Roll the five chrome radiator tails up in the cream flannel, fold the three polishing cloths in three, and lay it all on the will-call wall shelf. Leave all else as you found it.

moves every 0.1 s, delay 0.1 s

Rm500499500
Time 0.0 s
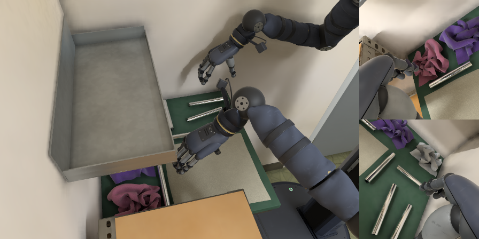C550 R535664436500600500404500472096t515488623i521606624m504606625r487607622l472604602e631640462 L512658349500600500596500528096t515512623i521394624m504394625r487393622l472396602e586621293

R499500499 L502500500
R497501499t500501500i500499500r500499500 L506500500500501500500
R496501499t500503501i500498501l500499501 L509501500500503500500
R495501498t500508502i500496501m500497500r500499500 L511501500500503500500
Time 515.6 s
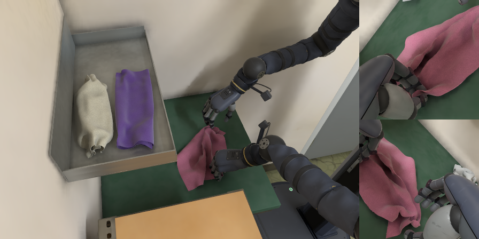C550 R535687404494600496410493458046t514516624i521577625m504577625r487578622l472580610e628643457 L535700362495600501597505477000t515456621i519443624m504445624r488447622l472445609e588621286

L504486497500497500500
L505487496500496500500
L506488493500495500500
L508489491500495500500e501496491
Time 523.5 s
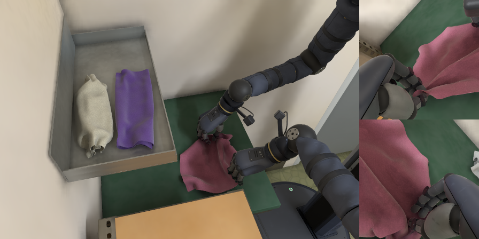C550 R528701394508600503406509467007t515536625i521557625m504558625r487558622l472560610e616650441 L546684351495600499600505500000t515456621i519442624m504445624r488448622l472446609e593619274

hold
R501502500
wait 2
Ri500501500
R499502501
R498503501
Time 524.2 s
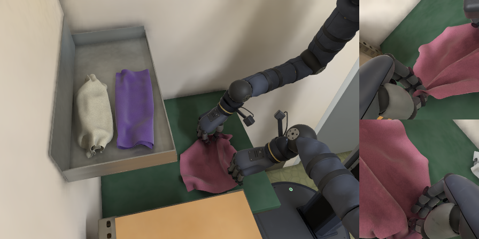C550 R528702394508600503406508467006t515536625i521557625m504558625r487558622l472560610e616650441 L546684351495600499600505500000t515456621i519442624m504445624r488448622l472446609e593619274

R495502502i500502501
R493502503
R490502503i500504502m500502502
R489502503
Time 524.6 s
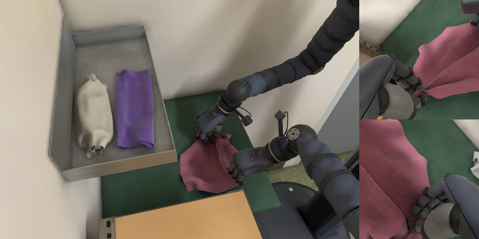C550 R526702394508600503406508467004t515536625i521554624m504556624r487558622l472560610e615650441 L546684351495600499600505500000t515456621i519442624m504445624r488448622l472446609e593619274

R489503504i500506502
R488503504i500507502m500504502
R488502504i500508502
R488503504i500509502m500506503
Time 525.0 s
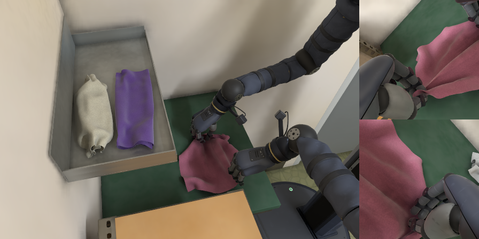C550 R522702395508600503406508467003t515536625i521554625m504554624r487558622l472560610e611650441 L546684351495600499600505500000t515456621i519442624m504445624r488448622l472446609e593619274

R488503504m500507503
R488503504i500509502m500508503
R489503503500500499500i500509502m500508503
R488503504i501509502m500509503 Lt504475487
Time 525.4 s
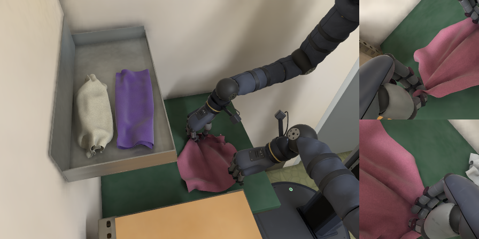C550 R518702396508600503406509467004t515536625i520556625m505555624r487558622l472560610e607650440 L546684351495600499600505500000t515456621i519442625m504445624r488448622l472446609e593619274

R489503504m499509503
R490503504 Lm500508497
R492502503
R494503503i500507503m499508504 Li501519493
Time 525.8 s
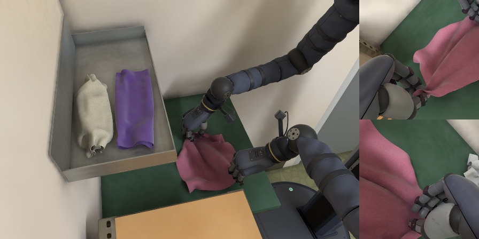C550 R514701397509600503406509467007t515536625i521558625m504558625r487558622l472560610e604649440 L546684351495600499600505500000t515456622i519442625m504445624r488448622l472446609e593619274

R496503502
Lt504475486
Lt503475486i501520492m501508496r500501500l500501500
hold
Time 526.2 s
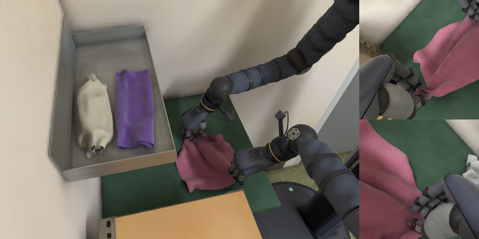C550 R514701397508600503406509466007t515536625i521558626m504558626r487558622l472560610e603649440 L546684351495600499600505500000t516455621i519442625m504446624r488448622l472446609e593619274

R499501500500500500500i501507501
R499500501 Lt502475487
R498499502500501500500t500498500i500507500m500507502r500502500l500502500
R499495502500501501500i500505500m500506501
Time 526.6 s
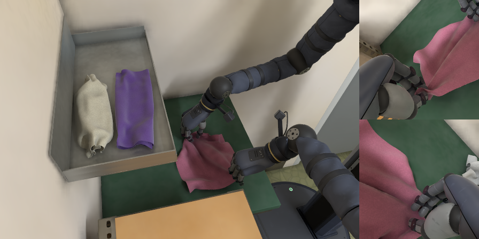C550 R513701397508600503406509466010t515536625i522562627m504560627r487558622l472560610e603649440 L546684351495600499600505500000t518454621i522441626m504448623r488449622l472447609e593619274

R501491501t500496499i500505499m500506500r500503500l500503500 Lt501475486i498521491r500501500l501501500
R502487501500499502500t500497500i500499499 Li498522491
R504486500t500495500i500499499m500501498r500505500l500505500 Lt501475486
R507488500499499502500m500498498 Lm500505498
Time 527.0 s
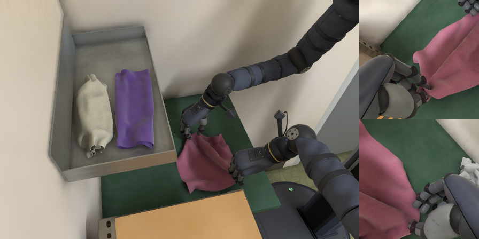C550 R514696398506600503406506466019t515532624i521566626m504567627r487561622l472564610e604649441 L546684351495600499600505500000t518452621i528444625m504449623r488450622l473448609e593619274

R510490500499499502500t500494500i500502500m500501499r500506500l500506500 Li490517493
R512491500499499502500 Li490516493m500506497
R513492500499498502500t500495500i500504500m500504500r500504500l500504500 Li493518492r500501500l500501500
R514493500499498502500t500496500i500504500m500504500r500504500l500504500 Li498522491
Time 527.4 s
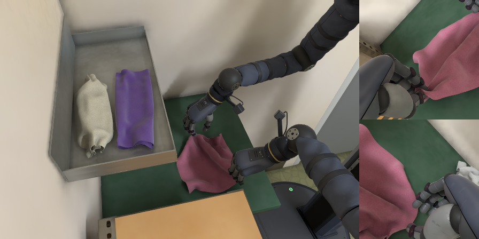C550 R518692397503600501406503465026t515526624i521567626m504568626r487568622l472570610e608649444 L546684351495600499600505500000t515451620i522442626m503448623r488450622l473448609e593619274

R514494500499498502500t500496500i500504500r500504500 Li495521491
R515497501t500495500i500505500m500504500r500505500l500505500
R515500501500498501500 Lm502507497
R515502501500498501500t500496500i500504500m500505500r500504500l500505499
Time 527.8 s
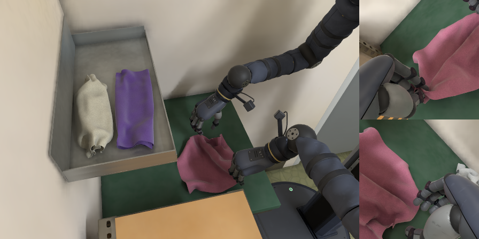C550 R525690398500600500407500462036t515521624i521573625m504572626r487573622l472575610e615648447 L546684351495600499600505500000t515449620i524443626m503448624r488451622l473449609e593619274

R515503500499498501500t500497500i500503500r500503500 Lt504479488
R513504501499498501500t500496500i500503500m500504500r500503500l500503500
R510503501500498501500i500503500r500503500l500503500
R508502501
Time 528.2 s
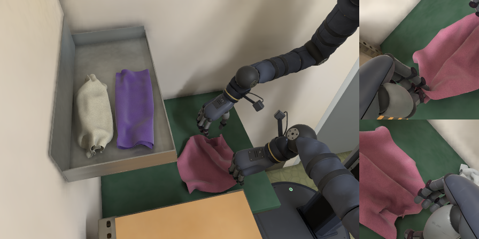C550 R531691398498600500409498459046t515517624i521577626m504577626r487577622l472580609e622647450 L546684351495600499600505500000t516449620i524443626m504448624r488451622l473449609e593619274

R506502500500499500500
hold
hold
Rt500501500i500499500m500499500r501499500l500498500
R502503499500499500500i500498500
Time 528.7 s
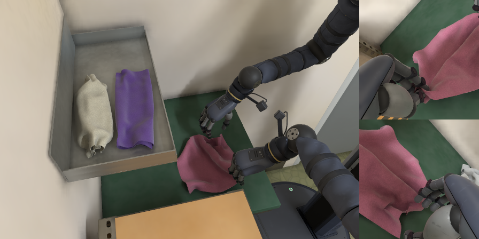C550 R532692398498600499409498458047t515516624i521578625m504578626r487579622l472581609e623646451 L546684351495600499600505500000t516449620i524443626m504448624r488451622l473449609e593619274

R504506497499498501500t500503500i500496500m500497500r500496500l500496500
R505508496t501506499m500498499
R505507496500499501500t500503500i500497500m500496500l500496500
R505507496500498500500t500504500i499497500m500498500r500497500
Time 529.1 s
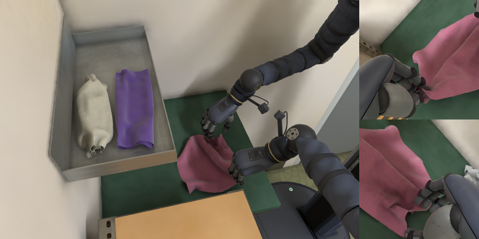C550 R534695397497600499410497456040t515520624i521574625m504575625r487575622l472577609e624646451 L546684351495600499600505500000t516449620i524443626m504448624r488451622l473449609e593619274

R504507496499498500500t501511498i499493498m500496499
R502507498t500502500i500498500m500499500
R501506500t500498500i500501500
R500506500
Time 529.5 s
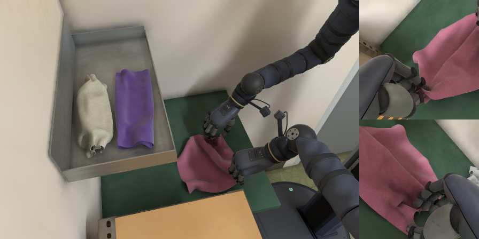C550 R535698396497600498411496454030t515526624i521570625m504572625r487573622l472575609e625646451 L546684351495600499600505500000t516449620i524443626m504448624r488451622l473449609e593619274

R500506500
R500506500
R500505500
R500503500
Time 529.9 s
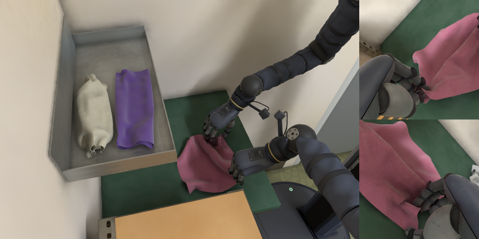C550 R535700396497600498411496454035t515522624i521572625m504573625r487573622l472575609e625646450 L546684351495600499600505500000t516449620i524443626m504448624r488451622l473449609e593619274

hold
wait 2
R500501500
hold
R500501500
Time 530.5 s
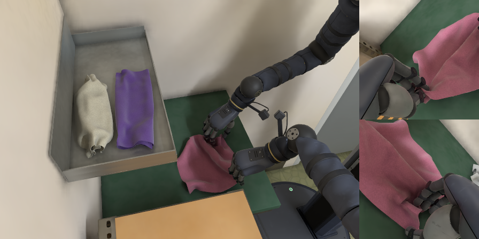C550 R535701396497600498411496455035t515522624i521572625m504573625r487573622l472575609e625647450 L546684351495600499600505500000t516449620i524443626m504448624r488451622l473449609e593619274

R500501500
R500502500
hold
R501502500
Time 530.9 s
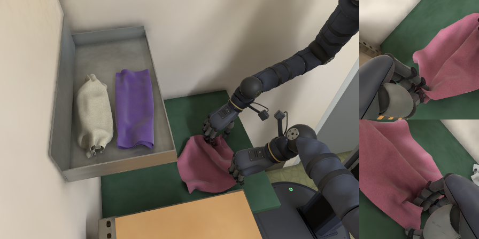C550 R535702396497600498411496454035t515522624i521572625m504572625r487573622l472575609e625647450 L546684351495600499600505500000t516449620i524443626m504448624r488451622l473449609e593619274

Rm501500500
hold
R500502500
Rt500499501
hold
Rt500499501
hold
Rt500501500i500498500m499497500r500498500l500498500
R502503501t501507499i500497500m499499500r500495500l500495500
R503502501500500501500t501515497i500493499m500497499r500495500l500495500
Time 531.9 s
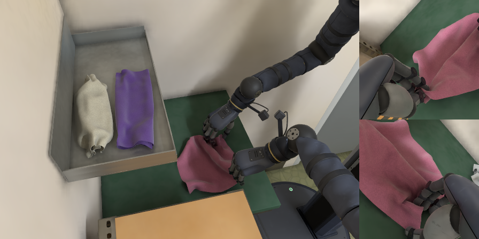C550 R535701396497600498411496455034t515522625i521571625m504571625r487571622l472574609e625647450 L546684351495600499600505500000t516449620i524443626m504448624r488451622l473449609e593619274

R503502501t502525492i500489497m500494498r500496500l500496500
R502502501t503531489i500485496m500491498r500497500l500497500
R502501501t503523490i500487496m500491498r500497500l500497500
R502501502t502513495i500490498m500493499r500496500l500496500
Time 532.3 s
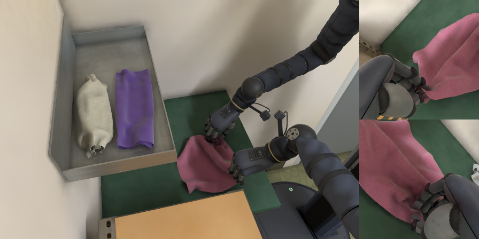C550 R536702396496600498411496455003t517545618i521560623m504566623r487567622l472569609e627646450 L546684351495600499600505500000t516449620i524443626m504448624r488451622l473449609e593619274

R502501502499500501500t502512495i499489497m501494499r500496500l501495500
R503501501t501510496r500496500
Rt501508497i499489497r500496500l500496500
Rt500504499i500491497m500496499l500497500
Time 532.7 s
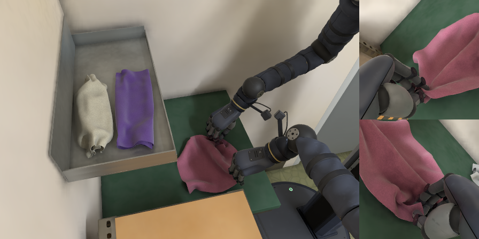C550 R537702396495600497411494454000t517548618i521562624m504562624r487562622l473564609e628646451 L546684351495600499600505500000t516449620i524443626m504448624r488451622l473449609e593619274

Rt500500501i500492498m500497500r500497500
Rt500497502i500495499m500498500l500498500
Rt499494503i500496500m500499501
Rt499493503i500498500r500499500
Rt499494503r500499500l500499500
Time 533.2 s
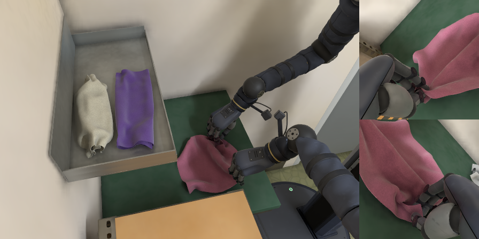C550 R537702396495600497411494455002t516543621i521560625m504560624r487558622l472560609e628646451 L546684351495600499600505500000t516449620i524443626m504448624r488451622l473449609e593619274

Rt500496502r500498500l500498500
Rt500496501i500499500
hold
Rt500495501r500499500
Rt500497501
Rt500499501i500499500m500499500
Rt500503500i500497499m500498500
Rt501510497i499493498m500496499
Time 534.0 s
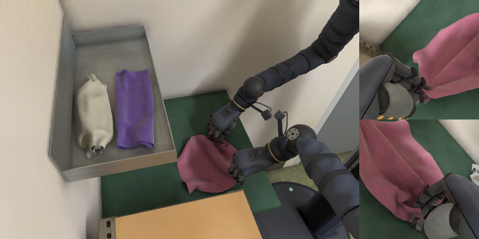C550 R537702396495600497411494455004t516541622i521559625m504560625r487555622l472558609e628646451 L546684351495600499600505500000t516449620i524443626m504448624r488451622l473449609e593619274

R501502501t502519492i499488496m500494498l500499500
Rt503526487i499485494m500491497r500499500
R500501500t504526486i499484493m500491496l500498500
Rt504526486r500498500
Rt504526486i499483493
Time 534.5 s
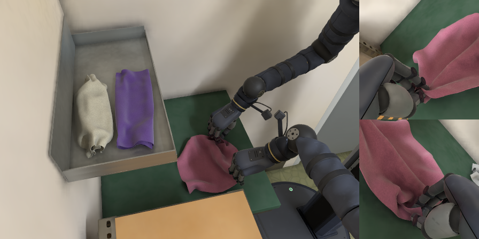C550 R537702397495600497411494455000t516544622i521558625m504557624r487554622l472556609e628646451 L546684351495600499600505500000t516449620i524443626m504448624r488451622l473449609e593619274

hold
Rm501493497l500499500
hold
hold
Rm500493497
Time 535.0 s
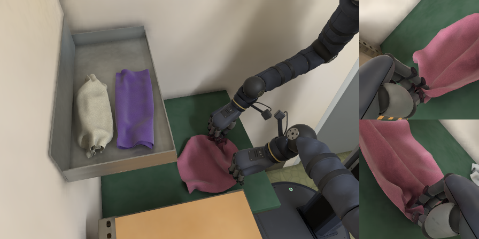C550 R537702397495600497411494455000t515547621i522558625m504555624r487553622l472555609e628646451 L546684351495600499600505500000t516449620i524443626m504448624r488451622l473449609e593619274

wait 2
R500497499i498482492r500499500 L500499500
R499493499500500500500 L499498500
R498488500 L499497499500500501500
R498484500500501501500 L499496499
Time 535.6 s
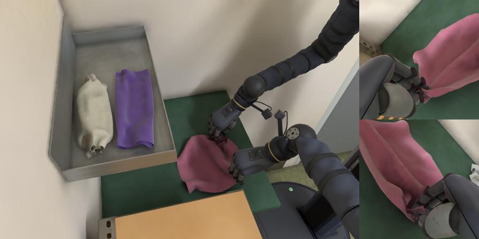C550 R537701396495600497411494455000t514547621i520558625m504555624r487552622l472555609e628646451 L546684351495600499600505500000t516449620i524443626m504448624r488451622l473449609e592619274

R497482500 L498496499500499502500
R497482500500501501500 L498495500
R496481500499501501500 L499495500500500501500
R496481500499501501500 L498495499500500501500
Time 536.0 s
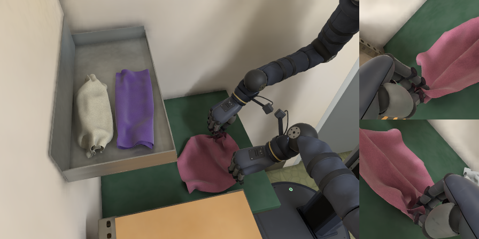C550 R536693397494600497411493456000t514547621i519558625m503555624r487552622l472555609e628646452 L545682351493600499600507501000t516449620i524443626m504448624r488451622l473449609e593618274

R496481501500501501500 L498496499
R496482501500501501500 L498496500501500502500
R497483500499501501500 L499495500
R497484500499501501500 L499496499500499501500
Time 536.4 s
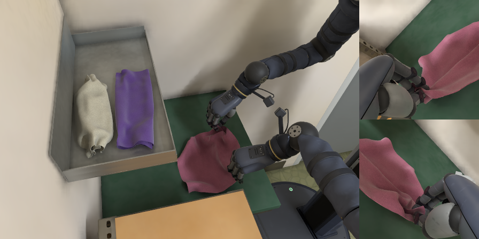C550 R534685397492600496410491457000t514547621i519558625m503555624r487552622l472555609e626645453 L544680350491600500600509501000t516449620i524443626m504448624r488451622l473449609e592618273

R497487500500501501500 L499497499
R498491500 L499498500500500501500
R499496500
hold
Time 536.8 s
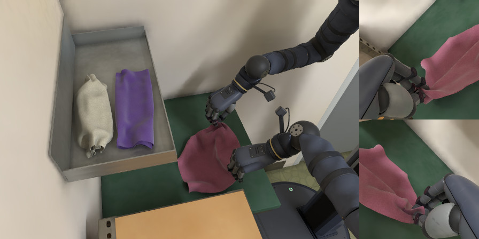C550 R533679397491599496410490459000t514547621i519558625m503555624r487552622l472555609e625645453 L544679350490599500599510502000t516449620i524443626m504448624r488451622l473449609e592618273

hold
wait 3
Re505503492
Re510507481
Re512509475
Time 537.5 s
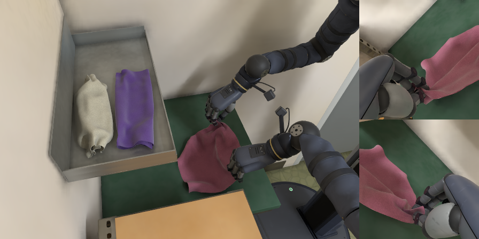C550 R533679397491599496410490459000t514547621i519558625m503555624r487552622l472555609e626646451 L543678350489599500599511502000t516449620i524443626m504448624r488451622l473449609e592618273

Re511509474
hold
hold
hold
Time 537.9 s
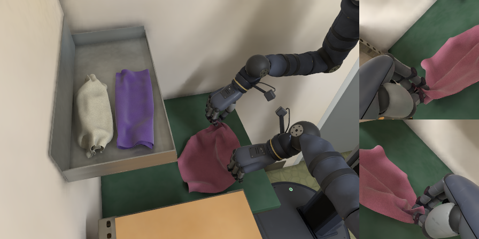C550 R533679397491599496410490459000t514547621i519558625m503555624r487552622l472555609e629649442 L544679350489599500599511502000t516449620i524443626m504448624r488451622l473449609e592618273

hold
hold
hold
R499496499500500501500 L499496499
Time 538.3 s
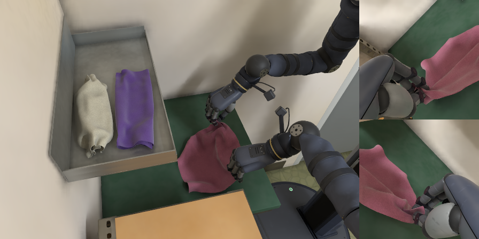C550 R533679397491599496410490459000t514547621i519558625m503555624r487552622l472555609e629649442 L544679350489599500599511502000t516449620i524443626m504448624r488451622l473449609e592618273

R497493499499501502500 L497493499500500501500
R495489500499501502500e498501496 L495489499500500503500
R494486499499500502500e496502496 L495486499500500503500
R493483498498500503500 L494483498500500503500
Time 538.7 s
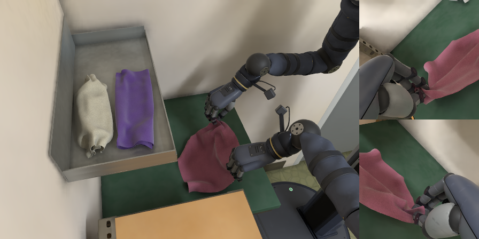C550 R531676397489599495409488459000t514547621i519558625m503555624r487552622l472555609e629649441 L542676350487599500599513502000t516449620i524443626m504448624r488451622l473449609e592617272

R492480498498501504500 L492481497500500504500e495490497
R492478498498501505500 L491479497500500505500e494489497
R492478498498501505500 L491479498500500505500
R491478498498501504500 L491479498500500504500
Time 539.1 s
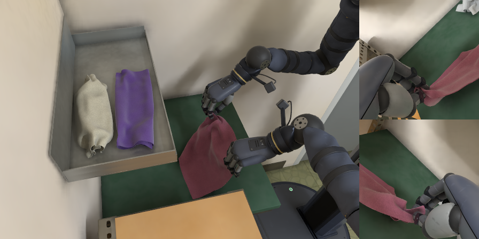C550 R528667396483598492410481461000t514547621i519558625m503555624r487552622l472555609e626650440 L539667349481598500598519502000t516449620i524443626m504448624r488451622l473449609e590613271

R492478498498501504500 L492479498500500504500
R494478498499500504500 L494478498500500504500
R495477499499500504500 L496477499500500504500e495489498
R497477499498500504500 L497477499499500504500
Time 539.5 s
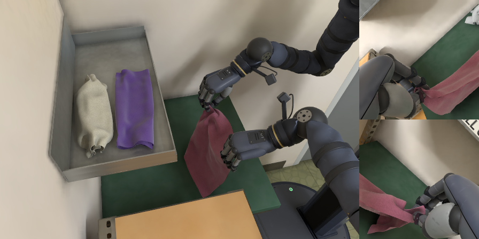C550 R524658395476597490411475462000t514547621i519558625m503555624r487552622l472555609e622651440 L535658348475597500597525502000t516449620i524443626m504448624r488451622l473449609e589609269

R497477499498500503500 L497477499499500504500
R496477499498500503500 L497477500500500504500
R497478499499500503500 L496477499500500504500
R497480499499500503500 L497481499500500503500
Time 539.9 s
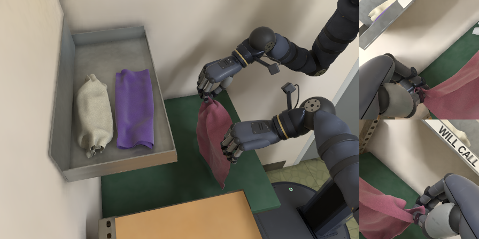C550 R522647394471595488413469463000t514547621i519558625m503555624r487552622l472555609e618651440 L533647348469595499595531502000t516449620i524443626m504448624r488451622l473449609e587605268

R498484500499500503500 L498484499500500503500e496491499
R498487500 L498487499
R499491500499500501500 L499491500500500502500
R500495500 L499495500
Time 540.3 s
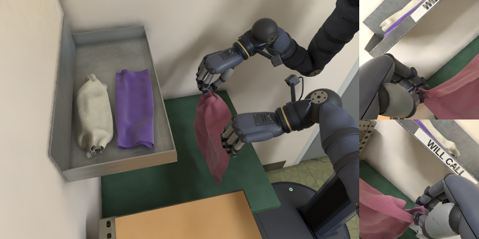C550 R521640394468594486414465463000t514547621i519558625m503555624r487552622l472555609e613651439 L532640347465594499594535502000t516449620i524443626m504448624r488451622l473449609e586602268

R500498500500500501500
hold
hold
hold
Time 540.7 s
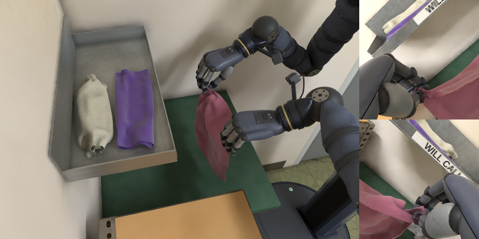C550 R521638394467593486414464463000t514547621i519558625m503555624r487552622l472555609e613651439 L532638347464593499593536502000t516449620i524443626m504448624r488451622l473449609e586601268

hold
hold
hold
hold
